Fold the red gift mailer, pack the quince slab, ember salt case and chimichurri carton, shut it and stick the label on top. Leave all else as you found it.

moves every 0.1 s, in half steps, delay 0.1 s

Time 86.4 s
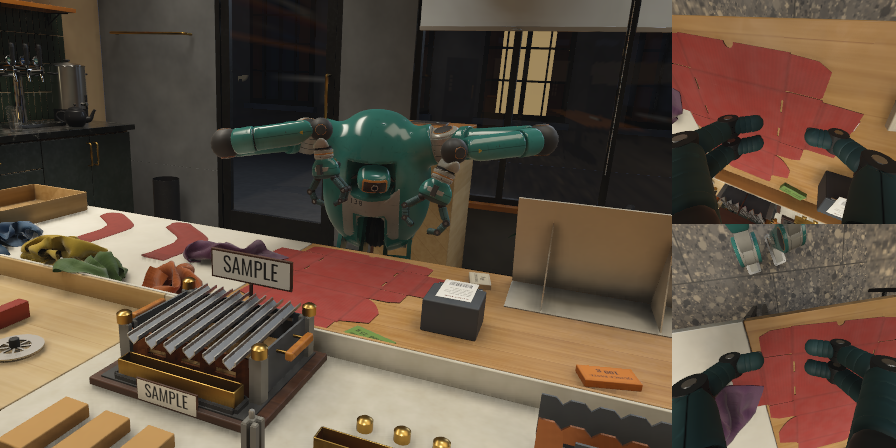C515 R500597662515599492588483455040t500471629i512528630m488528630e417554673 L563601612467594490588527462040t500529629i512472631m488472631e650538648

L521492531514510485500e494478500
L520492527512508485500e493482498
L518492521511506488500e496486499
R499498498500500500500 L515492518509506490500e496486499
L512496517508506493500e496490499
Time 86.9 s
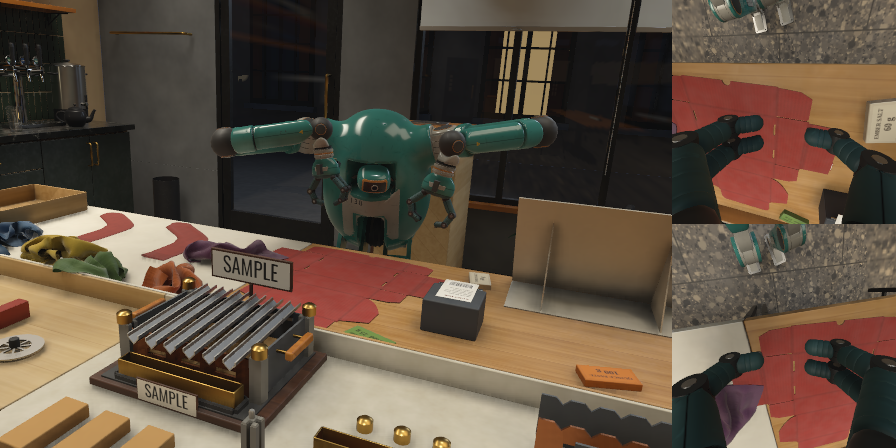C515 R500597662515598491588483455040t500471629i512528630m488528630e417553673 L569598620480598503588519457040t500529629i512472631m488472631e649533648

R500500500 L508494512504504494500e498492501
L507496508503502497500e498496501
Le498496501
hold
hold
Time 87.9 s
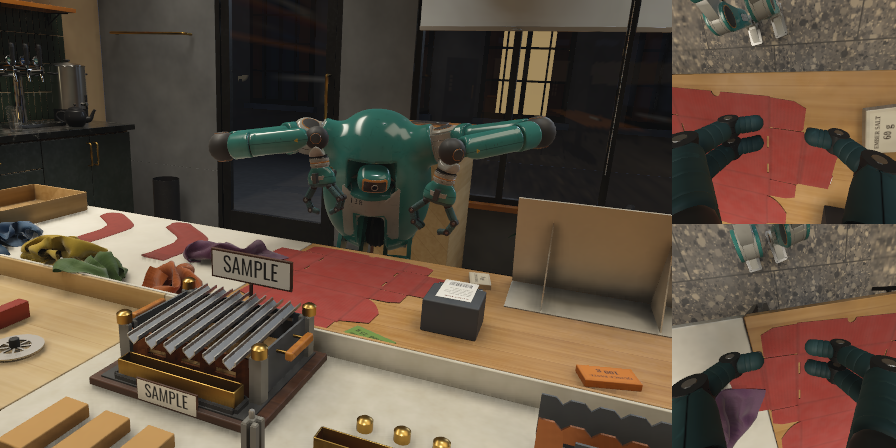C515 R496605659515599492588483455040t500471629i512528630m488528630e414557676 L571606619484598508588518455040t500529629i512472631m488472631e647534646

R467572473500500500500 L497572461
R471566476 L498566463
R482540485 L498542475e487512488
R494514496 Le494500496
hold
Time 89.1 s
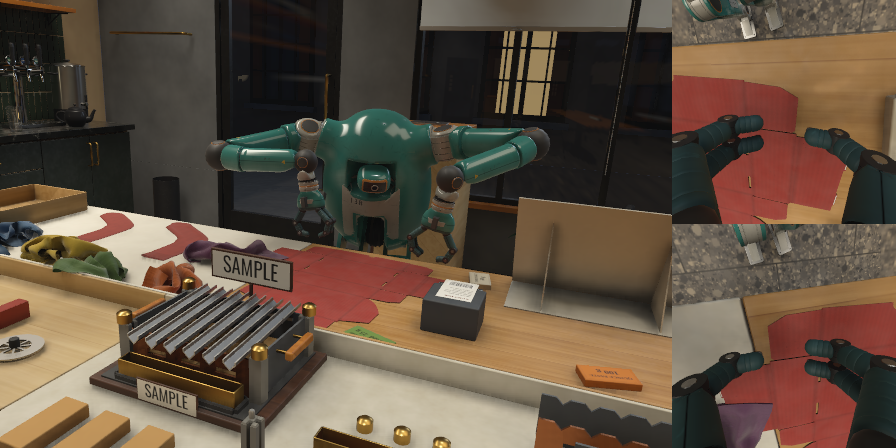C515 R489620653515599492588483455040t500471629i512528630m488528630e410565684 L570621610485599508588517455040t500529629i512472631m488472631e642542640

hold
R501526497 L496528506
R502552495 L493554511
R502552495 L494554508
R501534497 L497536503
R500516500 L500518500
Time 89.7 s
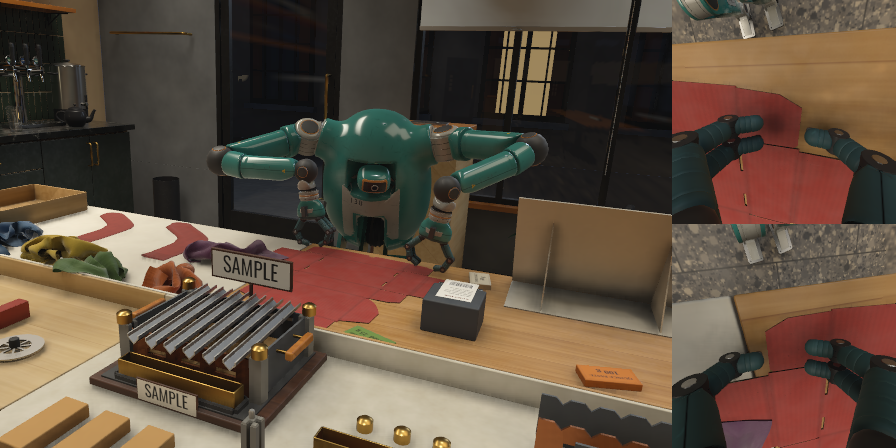C515 R490628652515599492588483455040t500471629i512528630m488528630e411570684 L569629612485599508588517455040t500529629i512472631m488472631e640546638

hold
R500504500t500499501
Lt500501502
L499504503
R508504497 L493504505
R514504493t500498502 L486506509t500501502
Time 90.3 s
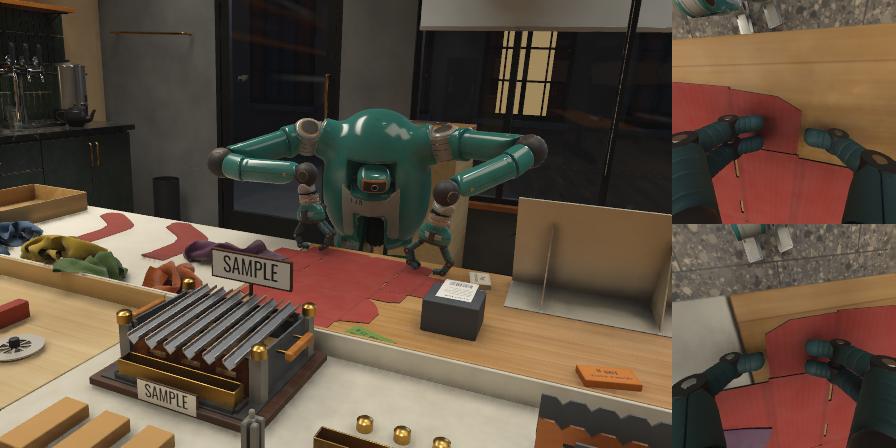C515 R490630652515599492588483455039t500472629i512528630m488528630e411571684 L569631612486599507588516455039t500528628i512472631m488472631e640547638

R518504490 L482506510t500501502
R516506490 L484508510
R513506493 L486508509t500499502
R509508495t500503502 Lt500497502
Rt500505501 Lt500495502
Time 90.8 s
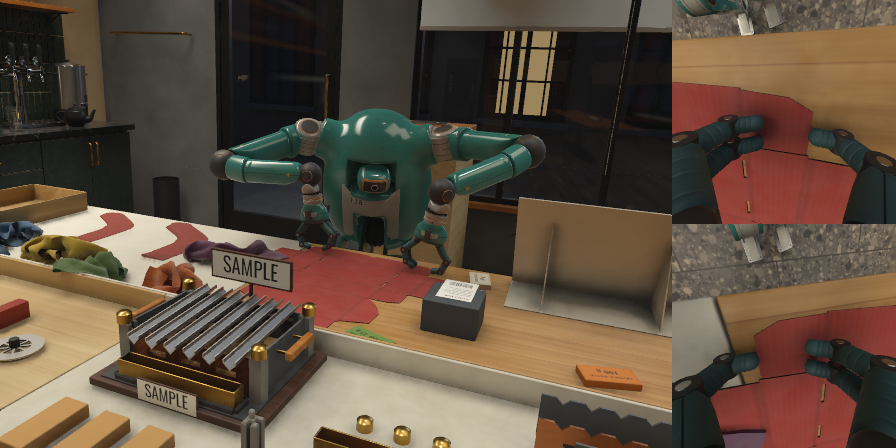C515 R492630651514599492588484455045t500466629i512528630m488528630e414572681 L566631613486599507588515456044t500533630i512472631m488472631e639547637

R507508495t500506501 Lt500494501
Rt500507501 Lt500493501
Rt500508501 Lt500492501
R509506495t500509501 L489508506t500491501
R511504494t500510501 L490504508t500491500
R511502494t500511501 L488504508t500490500
R511502494t500512500 L488504508t500489499
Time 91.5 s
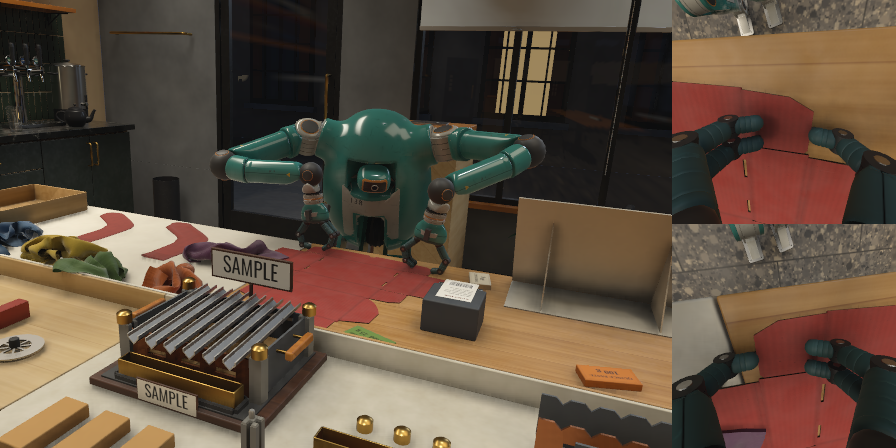C515 R492629651513599493588485455045t500466630i512528630m488528630e414572681 L566630613487599507588515456044t500533631i512472631m488472631e639547637

R511496494498498494500t500513499 L488498508504502505500t500488498
R511490494497498492500t500514498 L488490508t500487497
R513484493497500492500t500515497 L487484507505502507500t500485496
R513480493495500493500t500516495 L487480511503500508500t500484495
R509484501496494495500t500517493 L488486527502496506500t500483494e506484506
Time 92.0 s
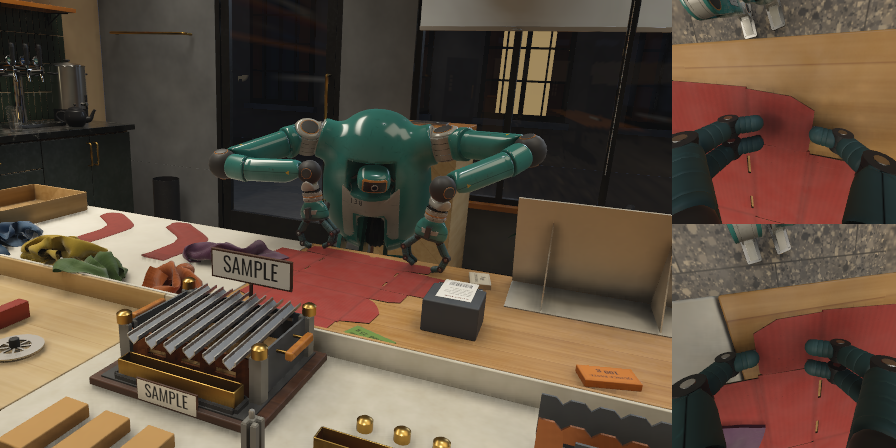C515 R493627650515599493588483455045t500466634i512528630m488528630e413571681 L566628613485598508588517456045t500534633i512472631m488472631e639546637

R505492509499490496500t500518492 L489494546501492504500t500483493e512486509
R502496512499488496500t500518491 L490498556501490504500t500482492
R504496511498488494500t500518491 L490498556503490503500t500481491
R514478504t500518491 L482480540504494505500t500481491
R525464493497496492500t500518491 L473468524t500481491
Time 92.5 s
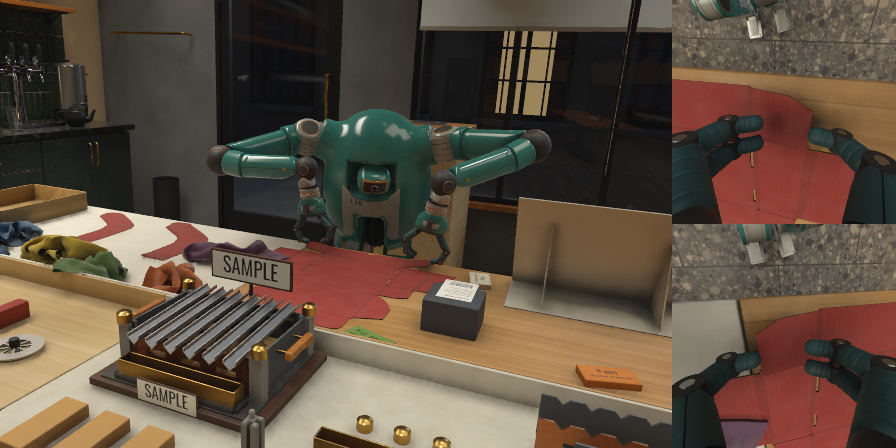C515 R491625654517598494591482462043t500468631i512528630m488528630e411569684 L567626623484598507591517463043t500532631i512472631m488472631e643543641

R536460487t500518491 L464462519503502508500t500481491
R533466486497500491500t500517493 L466470518505502509500
R494484502 L505488502
R450498520499500498500t500504502 L550500478t500497502
R435498519501500502500t500493506 L554500449497500499500t500507506
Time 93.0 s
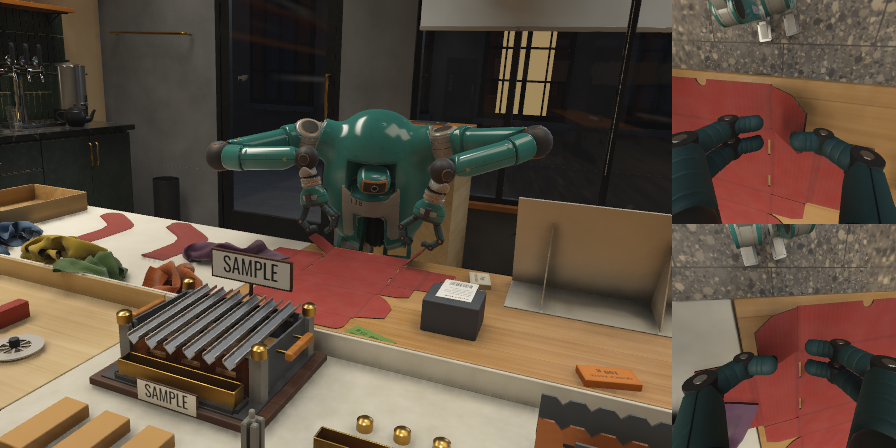C515 R492617653521597492590478463025t500486622i512528630m488528630e410565683 L566618624480598509591522464024t500514621i512472631m488472631e645540642

R437498507501500504500t500487507 L541498429496500495500t500513507e501494502
R440502498502500506500t500487505 L530502417498500494500t500513506e482498485
R442504497503500508500 L527504414498500494500t500509503
R444508498505500507500t500496501 L526508417497500492500
R446506496502500506500 L519506415495500493500
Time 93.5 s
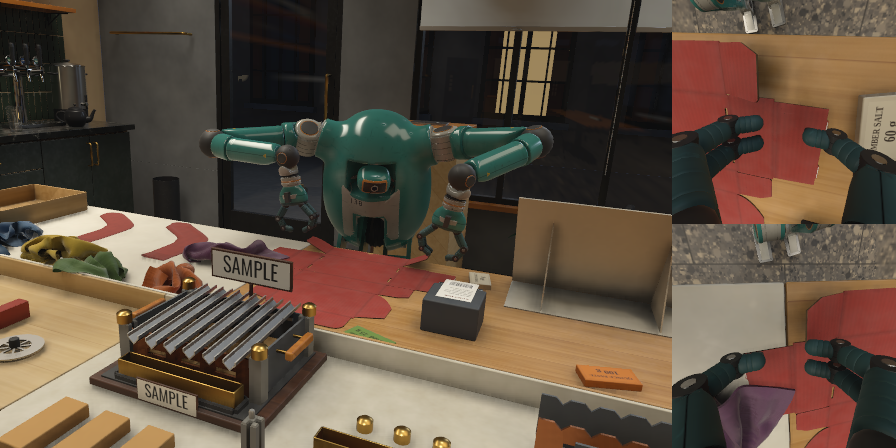C515 R475617655516598493591482463039t500473629i512528630m488528630e402558698 L576618604484598507591518463038t500528629i512472631m488472631e645540642

R449518493503500508500 L509520418497500492500
R454524491503500508500 L503524423497500492500
R473518495 L498518452
R490508497501500502500 L498508484
hold
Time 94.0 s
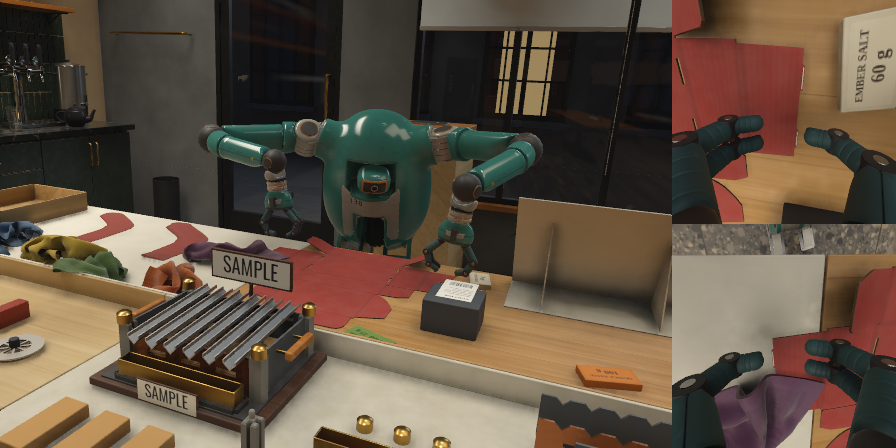C515 R464621653512599495592487463040t500471629i512528630m488528630e400555704 L578622586489599506592512463039t500529629i512472631m488472631e636545635

hold
R502526495e502506493 L499526498
R503548490e506524487 L496548495
R504548492 L497550497
R503534497 L496534499
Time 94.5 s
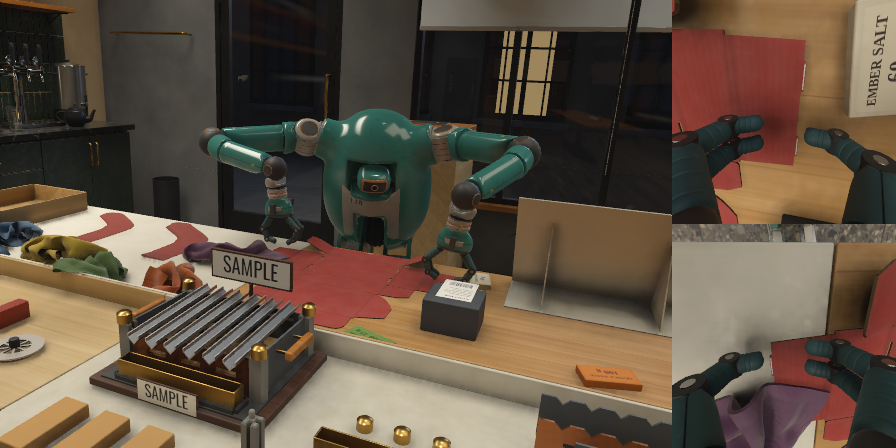C515 R464628652511599496592488463040t500471629i512528630m488528630e400557702 L578629586489599506592512463039t500529629i512472631m488472631e634548634

R508516497 L491516505
R513506495 L484506508
R519504493 L482506509500500500500
R518504491 L482504509
R514504493t500500502 L486504507t500500502
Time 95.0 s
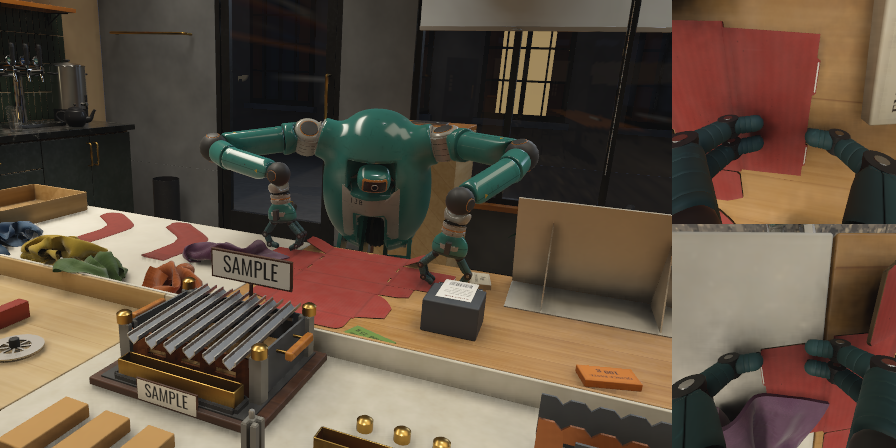C515 R467630651511599496592489463041t500470629i512528630m488528630e402561699 L575631587490599504592511463041t500530629i512472631m488472631e633550633

hold
Rt500504501 Lt500496501
Rt500506501 Lt500495501
Rt500507501 Lt500494501
R509506497 L489506506t500493501
R513504493t500508501 L487506507t500492500e495496498
R514504493t500509500 L486504507
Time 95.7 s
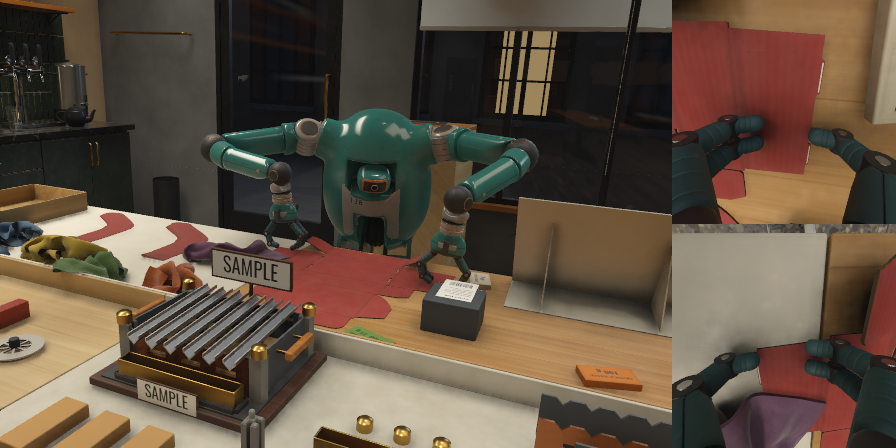C515 R468630651510599496592489463044t500467630i512528630m488528630e402562698 L575631587490599504592510463044t500533630i512472631m488472631e632549633

R513502493t500510500 Lt500490499
R513498495t500512499 L487498507t500489498
R513490495498498494500t500513498 L487490507504500505500t500488498
R513484493497498492500t500514497 L486484507t500487497
R513478493495500493500t500515496 L486478507502502506500t500485495
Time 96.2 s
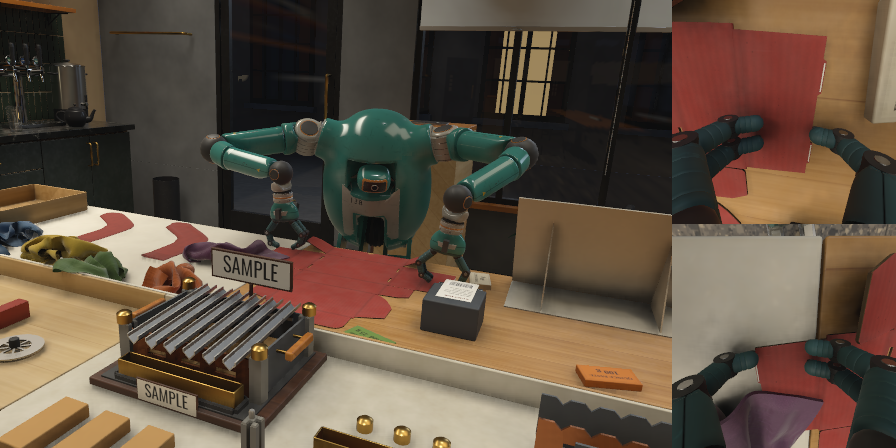C515 R468629650510599496592489463045t500466633i512528630m488528630e403562698 L574630587490599505592511463045t500534632i512472631m488472631e632548633

R516468492495500491500t500516494 L480470509503502509500t500484494
R524460490496498489500t500517493 L472464512504500511500t500483493
R531460485495498487500t500518492 L465462516504502511500t500482492
R536464483493498487500t500519492 L458466519506502511500t500482492
R544470480493498487500t500520492 L452476521507502513500t500482492
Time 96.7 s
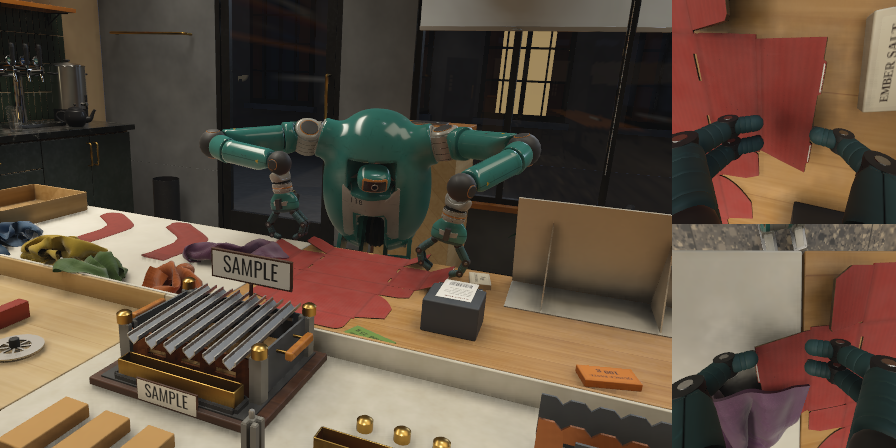C515 R470621650516599495591484463046t500465632i512528630m488528630e402558699 L573621588485599505592516464044t500534631i512472631m488472631e634545634

R544480480495498487500t500519493 L456488520506502511500t500485495
R512492492 L489498506505500507500
R475494507499500496500t500503501 L523496492503500503500t500500503
R456492520t500498503 L540492486t500504505
R452488515t500491505 L536490483t500508506e512488509
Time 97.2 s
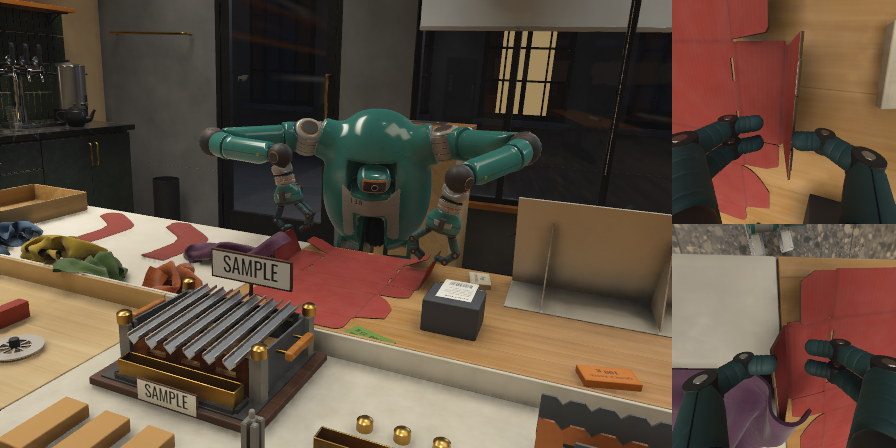C515 R473615648522597492590477464026t500485623i512528630m488528630e401556700 L569616589479597509590523464026t500516623i512472631m488472631e635544635

R461482473t500488506 L522486471t500511505
R470478428501500502500t500489504 L499482460t500509503
R481486403501500504500 L475486452499500498500
R488498398501500504500e529526426 L459490449499500496500t500503501
R491504397502500506500e536522422 L447498453498500494500
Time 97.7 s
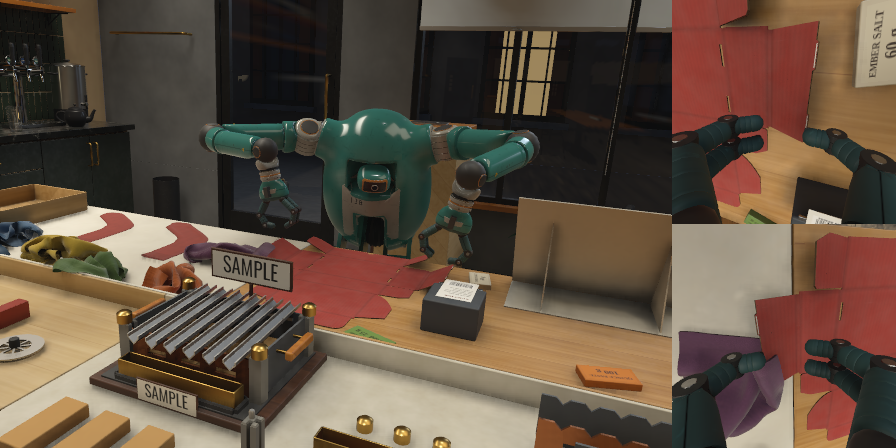C515 R464610637521597492590477464039t500472629i512528630m488528630e402554698 L571612581479597509590523464038t500527629i512472631m488472631e631543633

R491506397502500506500 L441506459495500493500t500501500
R491506397500500506500 L441516465495500493500
R493512403500500506500 L444526473498500494500
R513540430 L451542487
R532566459 L460552501
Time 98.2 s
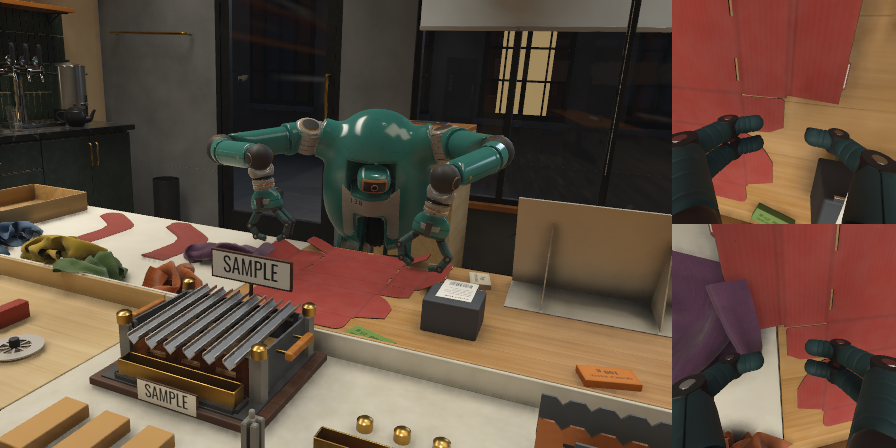C515 R462612610517598494591482463040t500472629i512528630m488528630e414560678 L556615570484598508591518463040t500529629i512472631m488472631e611547625

R526550483 L476536504
R509518495 L492512501
hold
hold
hold
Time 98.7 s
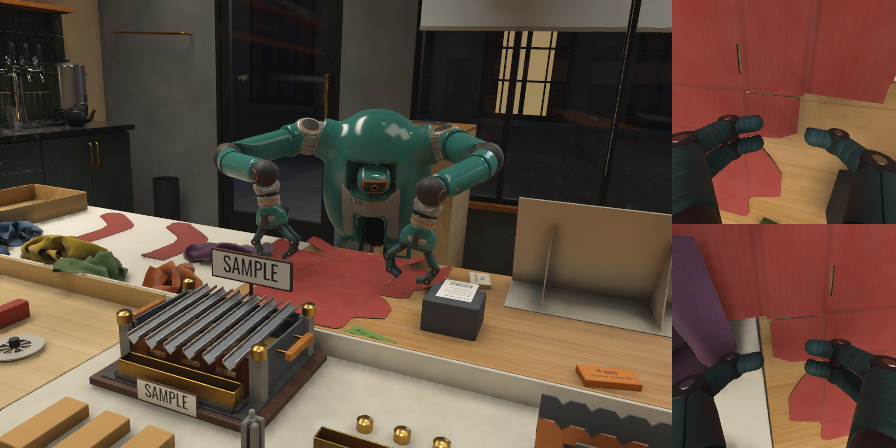C515 R466621604516598494591482463040t500472629i512528630m488528630e419565673 L551622571484599507591517463040t500529629i512472631m488472631e606552624

hold
R504524501 L499526503e498504501
R508548499 L496550506
R508550499 L495550504
R504532499 L498532501
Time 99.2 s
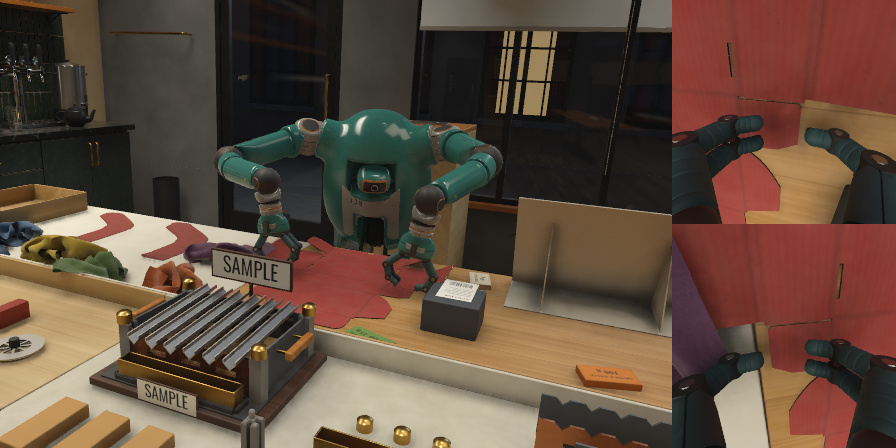C515 R467628604516598494591482463040t500472629i512528630m488528630e419568673 L550629571484598507591517463040t500529629i512472631m488472631e605553624

R508516497 L493516505
R515508495t500499501 L486506507
R519506493 L482506509500500500500
R517506494t500499502 L483506506t500500501
R515506495 L485506505
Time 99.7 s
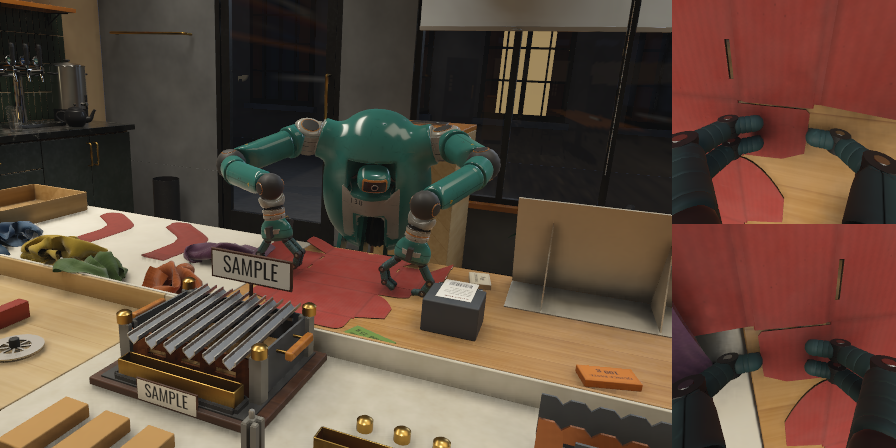C515 R470630603516599494591483463042t500469628i512528630m488528630e421570671 L548631572485599506592516463041t500531629i512472631m488472631e604555624

R511508496 Lt500497502
Rt500504501
Rt500506501 Lt500495501
L491508503t500494501
R509506497t500507501 L491506503t500493500
R511504496t500508501 L489506504t500492500
R511504496t500509501e503496497 L487504505
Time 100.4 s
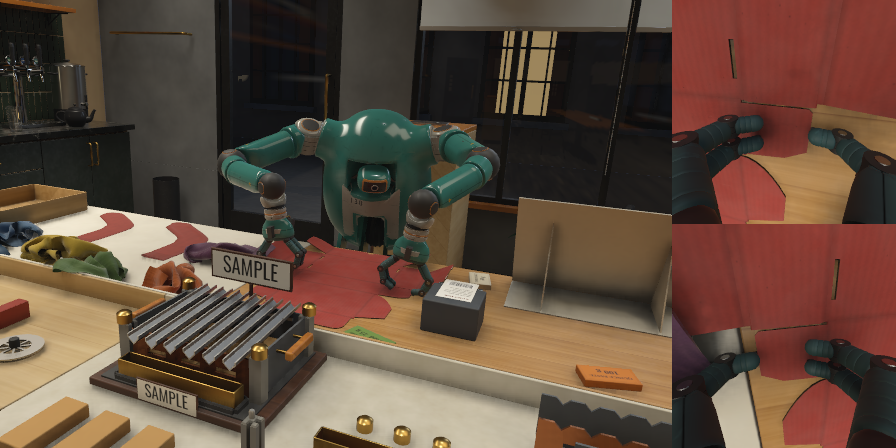C515 R470629603515599494591484463044t500467630i512528630m488528630e422570670 L548631572486599506592516463043t500533630i512472631m488472631e603555624

R511502496 L487502505t500491499
R511496496t500510499 L487496505
R513490495498498494500t500511498 L487490505502502506500t500489498
R513482495 L487482505t500489497
R515478495498498494500t500512496 L488478508502500506500t500487496
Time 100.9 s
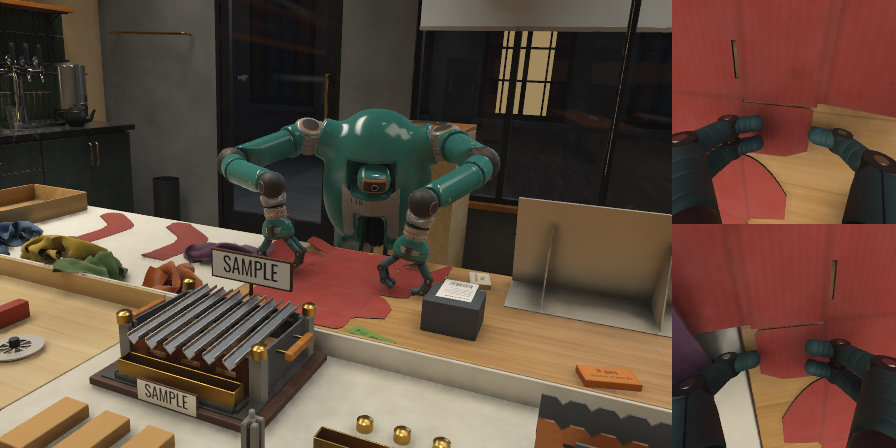C515 R470628603515599494591484463044t500467633i512528630m488528630e422569670 L547630572485599506592516463044t500533632i512472631m488472631e604555624

R516484486498490494500t500513495 L495486521501492504500t500487495
R517494477499482496500t500514494 L506496534501484504500t500487494
R520498474499478496500 L510500541501480504500t500486494
R525498474499476496500t500514493 L511500543503478503500t500486494
R527498474499476496500t500514493 L507500544503478503500e540480511
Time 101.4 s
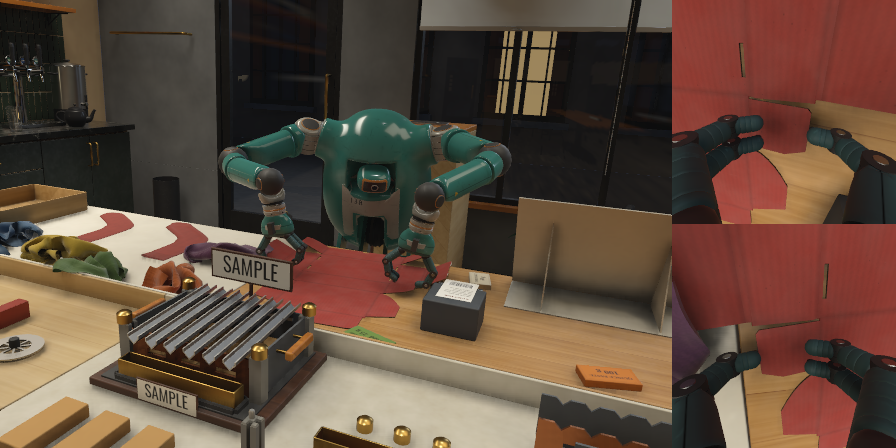C515 R471626599517598496594482472043t500468632i512528630m488528630e424568668 L551627577483598504595518473042t500531631i512472631m488472631e613552625

R527496476499478496500t500514493 L504498541501482504500t500487494e536482511
R530482483499486496500t500514494 L489482529502490506500t500487494e522482509
R535466490498494494500 L476466515502496506500t500487495e503486501
R540460494497496492500 L463458509503500508500t500487495e490486497
R537470498499496492500 L467468507503502508500t500488497
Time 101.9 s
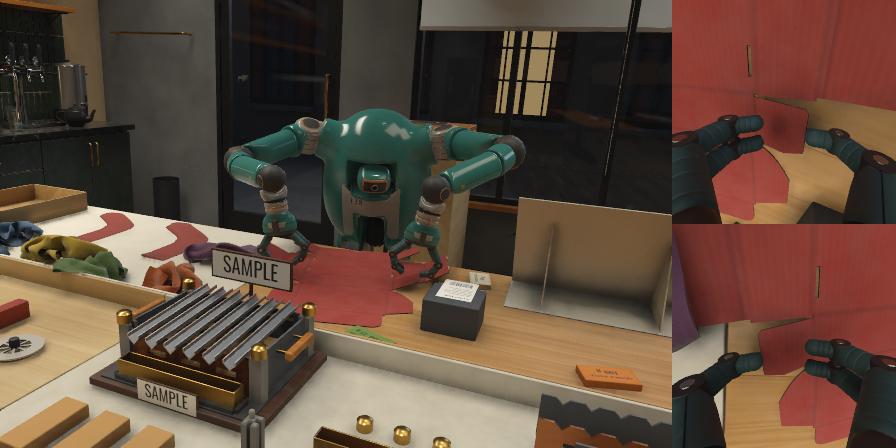C515 R474621595519598497597481485040t500471628i512528630m488528630e429566663 L554622584481598502597519487039t500528627i512472631m488472631e621546628

R499486503 L505486502t500492499
R460498512t500503501 L549500495t500498502
R487490530499500496500t500496504 L547498494t500505504
R546478545t500490505 L517496500499500503500t500510505
R575478552501500496500t500490504e495492504 L501498502501500504500t500510504
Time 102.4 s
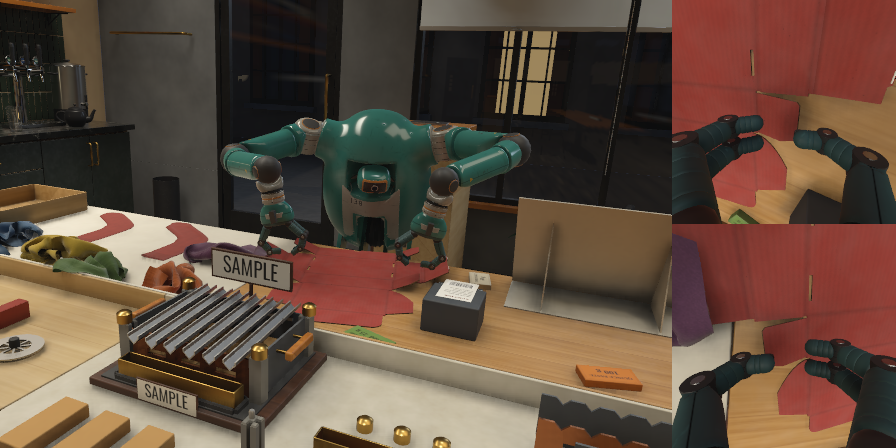C515 R474616597523597497596477487029t500482625i512528630m488528630e425564666 L558618584478598504597522486029t500519626i512472631m488472631e626545630

R582478552t500493502
R580478553501500496500 L499500498501500502500
R581480554501500496500 L500500500499500503500
R580480553501500496500 Lt500501500
R576488548 L502500499501500502500
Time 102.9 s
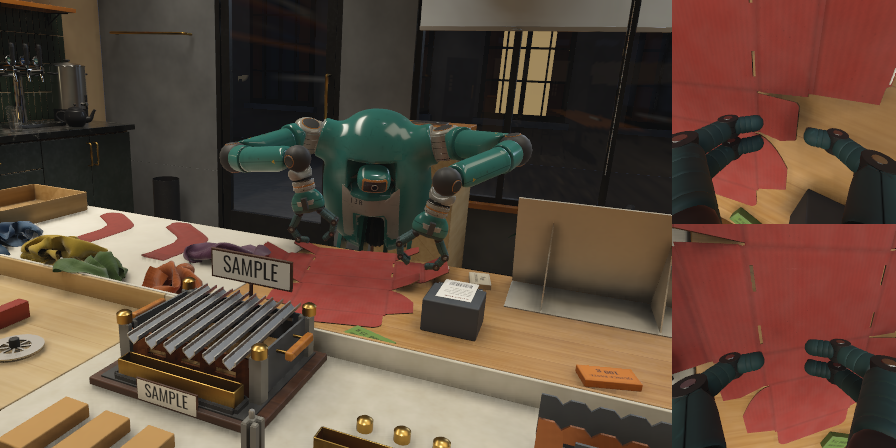C515 R495610612526597496596474487039t500472629i512528630m488528630e426564666 L558617584476597504596525486039t500528630i512472631m488472631e627545630

R560528526501500497500 L500500500501500504500
R544570506 L500500500
R533586497 L500500500501500502500
R527580497 L500500500501500504500
R516564498 L500500500
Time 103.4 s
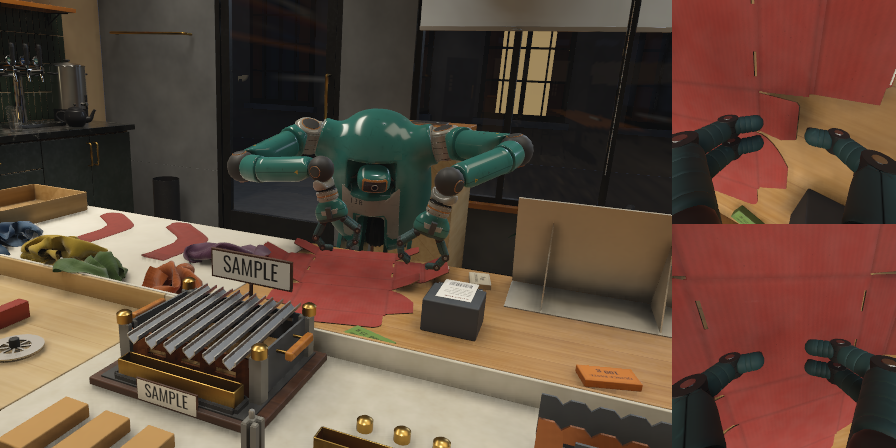C515 R510620618527596497595473487039t500472629i512528630m488528630e432571662 L558617584473596504595527487040t500529629i512472631m488472631e628545631

R506544498 L500500500501500502500
R500522500 L498498501
Rt500499501
hold
hold
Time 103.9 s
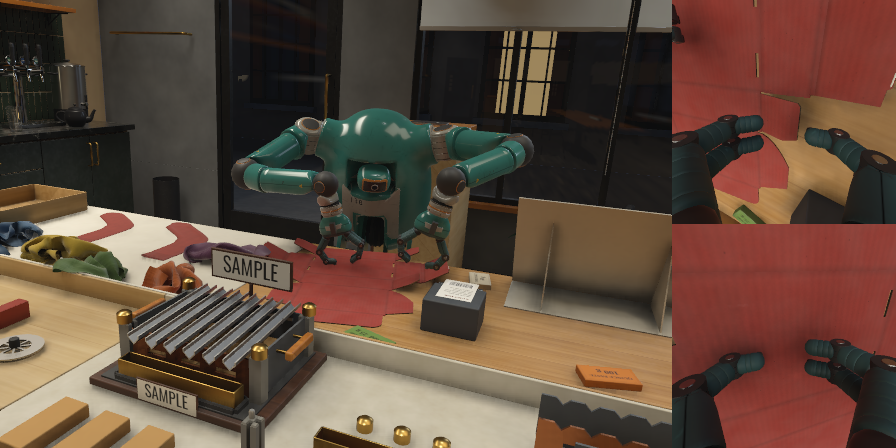C515 R512628618526596496596474487039t500472628i512528630m488528630e435575662 L558617584472596505595529487040t500529629i512472631m488472631e628546631

Rt500498502
hold
Rt500498502 L499500496
hold
Rt500498502
hold
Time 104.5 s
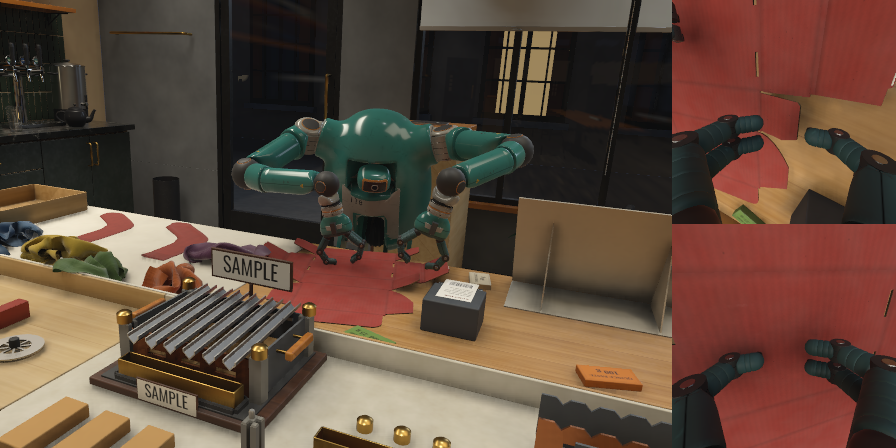C515 R512628617526597496596474487040t500472629i512528630m488528630e435575662 L558617584472596505595529487040t500529629i512472631m488472631e628546631

Rt500498502
Rt500498502
Rt500498503 L499512498
L499534496
L497552497
L497556497
L485540499e485514493
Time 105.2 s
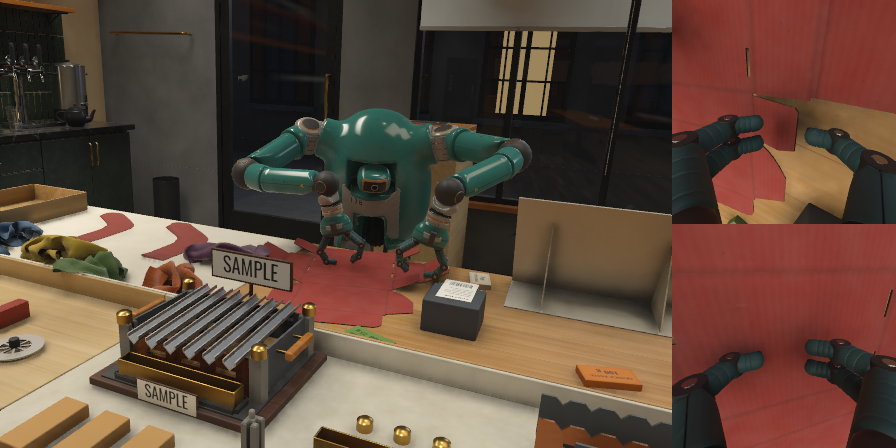C515 R512628617526597496596474487040t500471630i512528630m488528630e435575662 L557625584472596505595529487040t500529629i512472631m488472631e627549630

Re493502505 L465512504499500498500
L455478503
Rt500497501 L459452504
L459444504
L448450508501500502500
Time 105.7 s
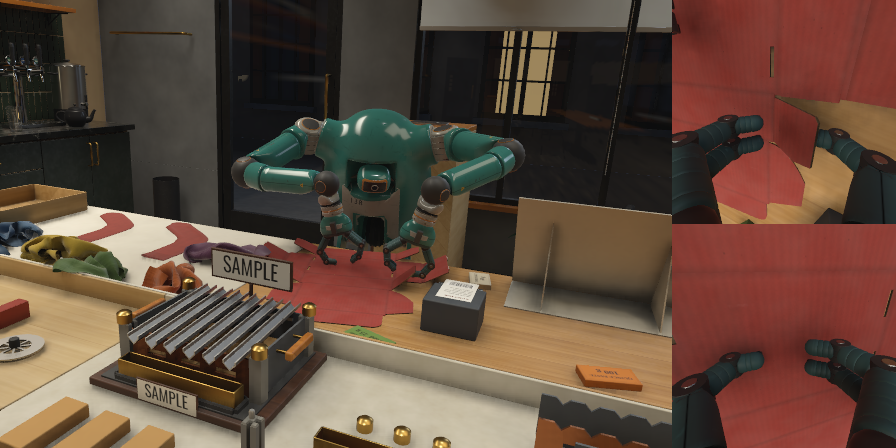C515 R512628617525597496596474487040t500471630i512528630m488528630e435574662 L548621584473596504595528487040t500529630i512472631m488472631e621549628

L439464507501494504500
L441478500499484504500
L447492493499470504500e472488493
L452498491500458506500t500499500
L457512487500450506500
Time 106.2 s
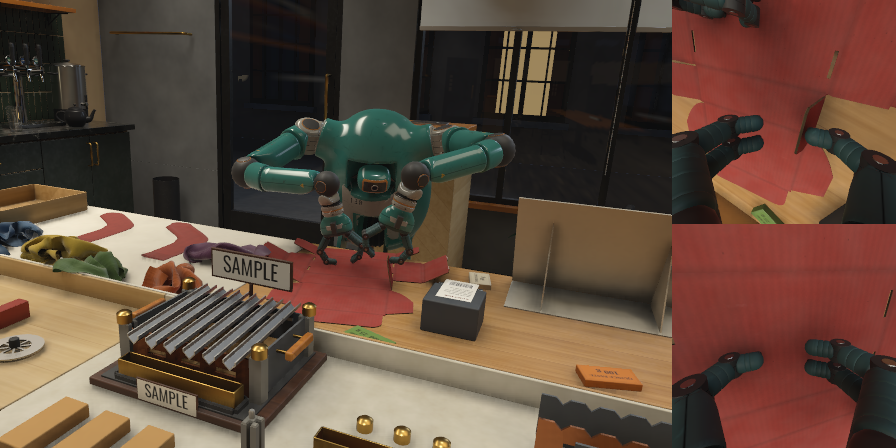C515 R513628617525597496596474487040t500471629i512528630m488528630e435574662 L533614585469595499595531502040t500530630i512472631m488472631e613545626

L457528487499448504500
L464548489501456502500t500499499
L472566493502470499500
L485560495501484497500e471522495
L494530496499494498500
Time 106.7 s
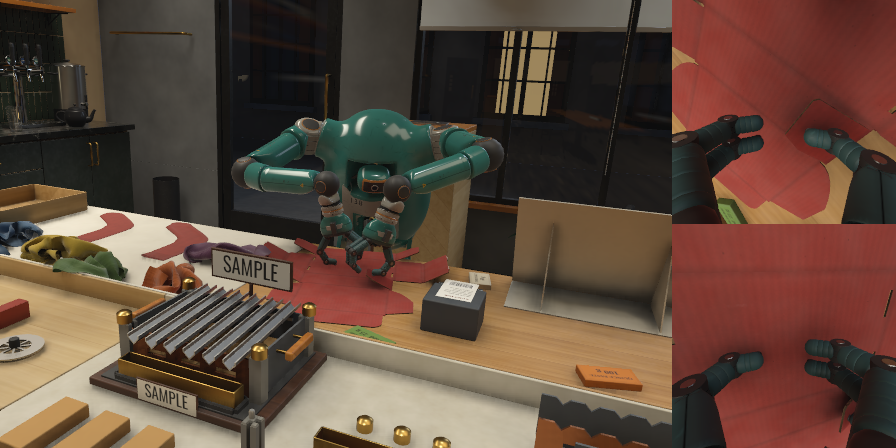C515 R512628617526597496596474487040t500471629i512528630m488528630e435574662 L524626582470595488587532537039t500528629i512472631m488472631e605549624

L504488499498504501500t500500501
L517448505499518503500
L529430505499532503500
L539444508500544500500t500501500
L542462511501552496500
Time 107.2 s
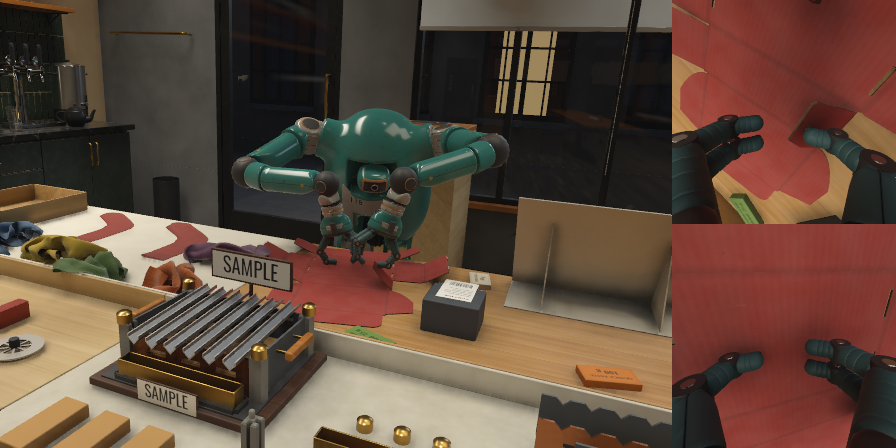C515 R513628617526597496596474487040t500471629i512528630m488528630e435574662 L528616583467594492591534523039t500528629i512472631m488472631e609546625

L540470511502554493500
L546474518501544491500e524480508
L563484529501528491500
L572490543500514494500
L573500557501504496500
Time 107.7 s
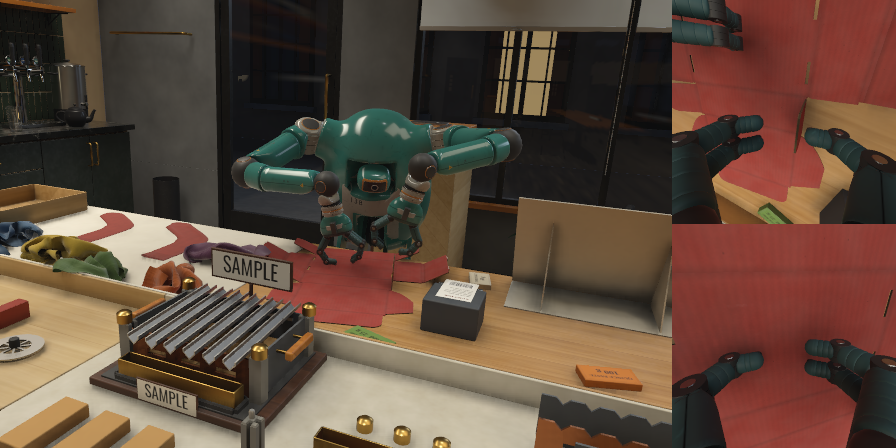C515 R512628617526597496596474487040t500471629i512528630m488528630e435574662 L543609590473596504595528487040t500529629i512472631m488472631e618542627

L560504574501500496500
L544508589e561480536
L532510597
L531510599
L531512599
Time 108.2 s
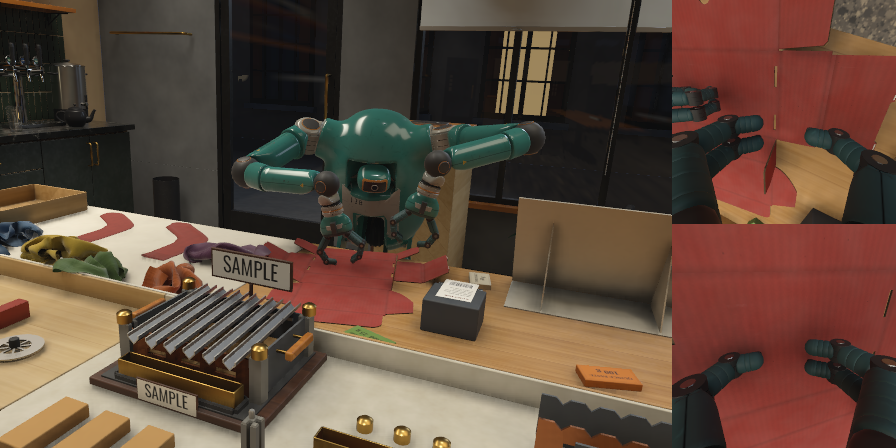C515 R512628617526597496596474487040t500471629i512528630m488528630e435574662 L556611612475597503596525486040t500529629i512472631m488472631e637537637

L530512598503500501500
L528522592503500503500
L525536578502502506500
L519556553502502506500e519514517
L508574523
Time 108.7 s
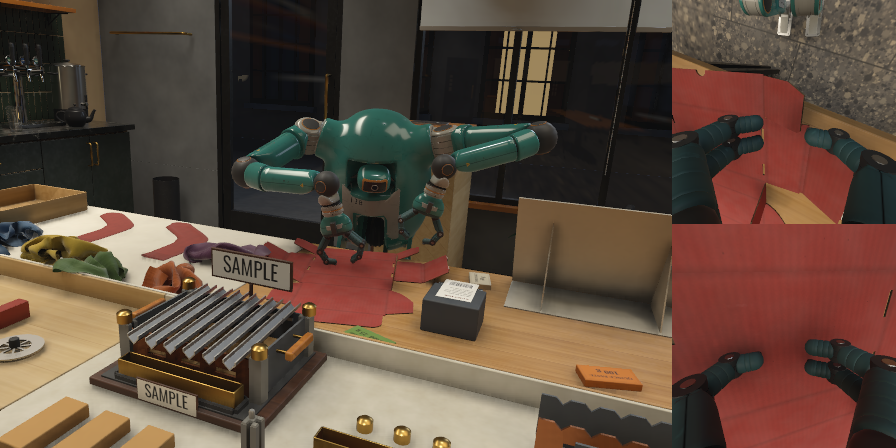C515 R513628617526597496596474487040t500471629i512528630m488528630e435574662 L564617636472596504595528486040t500529629i512472631m488472631e649538647

L489562506502500499500
L465526504501500497500
L455484503
L459454504
L457446504
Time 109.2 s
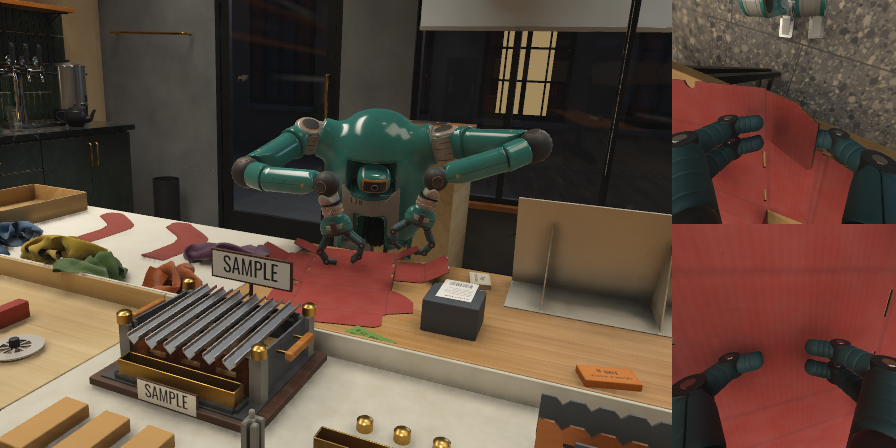C515 R512628617526597496596474487040t500471629i512528630m488528630e435574662 L557624639472596504595528486040t500529629i512472631m488472631e645543642

L447452506501500502500
L440466504501494504500
L442480499501480504500t500499500e454492472
L449492493499468504500
L454500489500458506500
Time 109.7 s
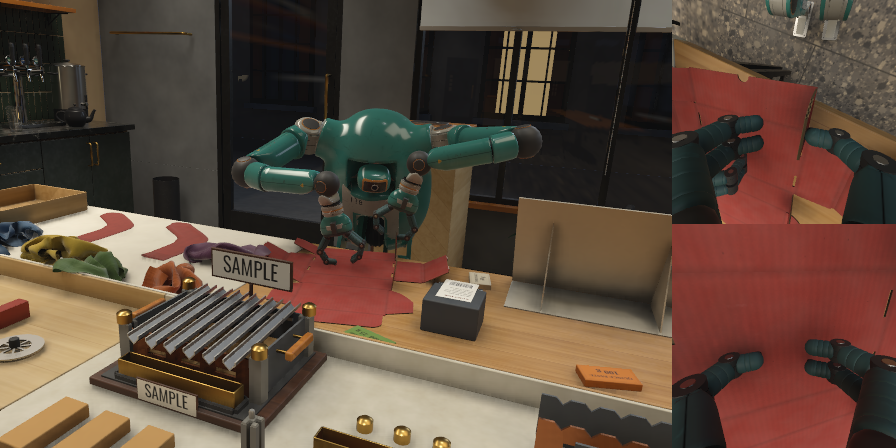C515 R513628617526597496596474487040t500471629i512528630m488528630e435574662 L543614640470595502595530496040t500530630i512472631m488472631e634540635

Rt500498502 L457512487500452506500
L459528487499450504500t500499500
L464548489501456502500t500499500
L474564492502470499500
L485558495501484497500
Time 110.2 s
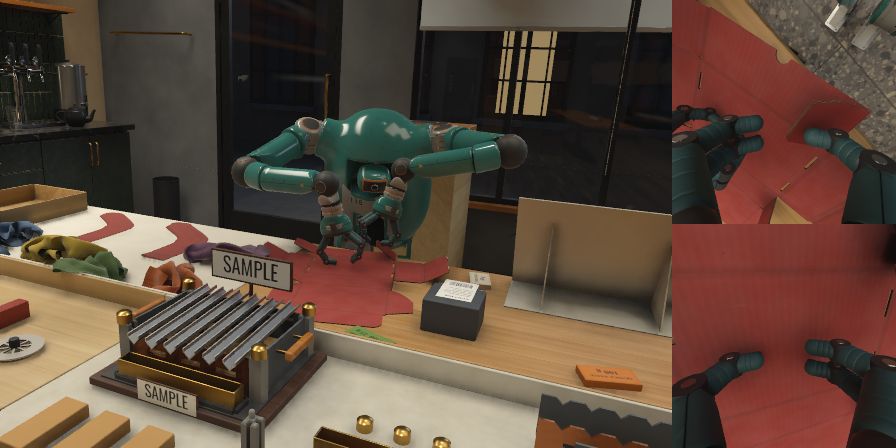C515 R512628617525597496596474487040t500471630i512528630m488528630e435574662 L532622637469594489588533534039t500528629i512472631m488472631e623546629

Rt500497502 L493530498
L503490501498502501500e500486500
L511452502499510503500
L520438503499522503500
L529448505500534500500t500501500
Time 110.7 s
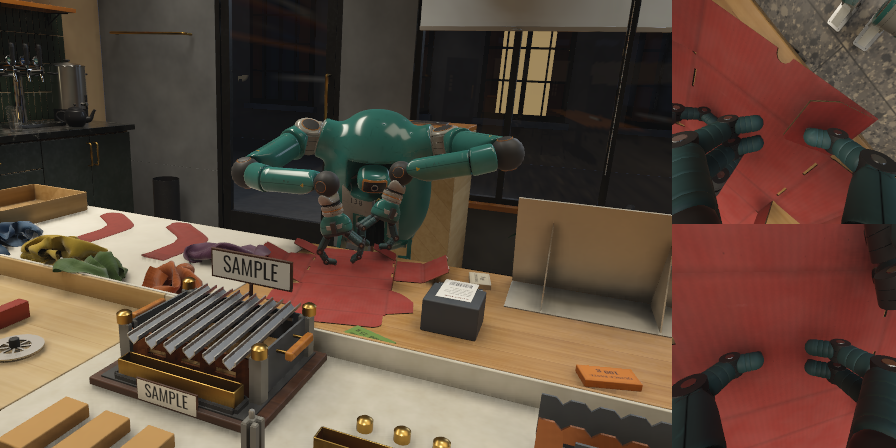C515 R512628617525597496596474487040t500471630i512528630m488528630e435574662 L533621637469594488588533533039t500528629i512472631m488472631e621548628

L534464507501542497500
L535472509501544497500
L533476510501544496500
L531478510500544494500
R497494499 L525472491505522496500
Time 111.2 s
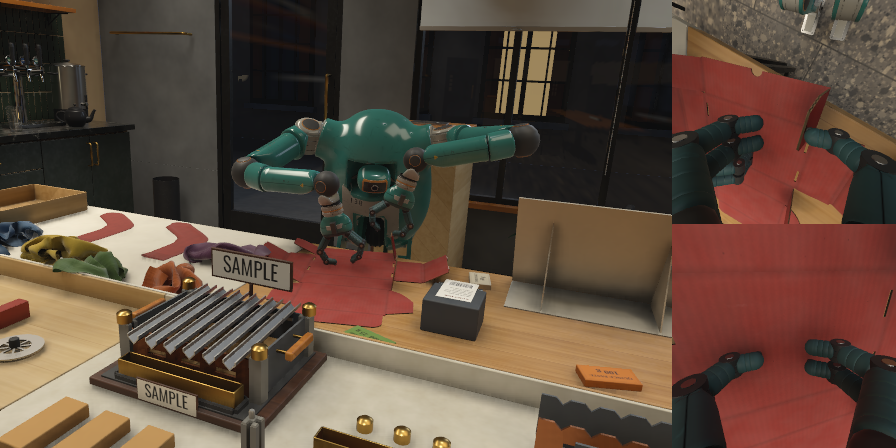C515 R512628617526597496596474487040t500471630i512528630m488528630e435574662 L542611640469595501595531497040t500529629i512472631m488472631e632539634

R497458499 L515462459513482502500
R499424496t500499501 L508452438519456506500e526476520
R500410500t500501499 L508450433520448508500
R500430500t500502498 L507462449515460507500
R500468500 L504484475508482504500
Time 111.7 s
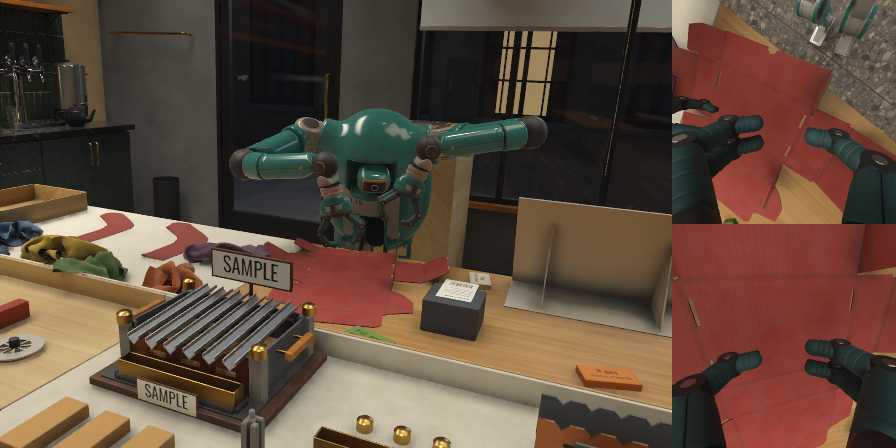C515 R512612617527596496595472487042t500469631i512528630m488528630e434568661 L546600628464593506591534523040t500529629i512472631m488472631e639533639

hold
hold
L501502502500500500500
hold
hold
R500502500 L501502502
